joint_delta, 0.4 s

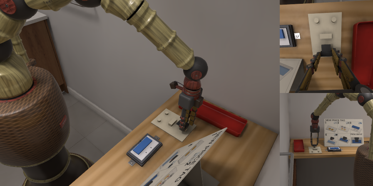R joints -2 46 23 64 0 46 36, 752 22 53, 0 0 -100, 56 83 0, 41. Torso joints 266. Camera 648 -595 729, -11 76 -64, 99 13 -2

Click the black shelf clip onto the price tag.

R537403536596501466462488
